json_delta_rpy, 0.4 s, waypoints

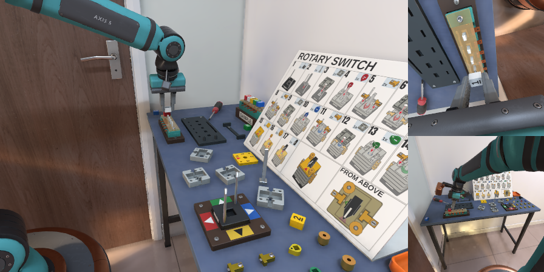R 516 318 867, -4 31 -95, -99 -12 0, 23. Camera 488 -516 1119, 17 90 -40, 98 -19 0

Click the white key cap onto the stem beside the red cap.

{"arm": {"position": {"x": 0.3, "y": 0.4, "z": -27.4}, "rotation": {"roll": -0.4, "pitch": -0.2, "yaw": 0.0}, "grip": 0.11}}
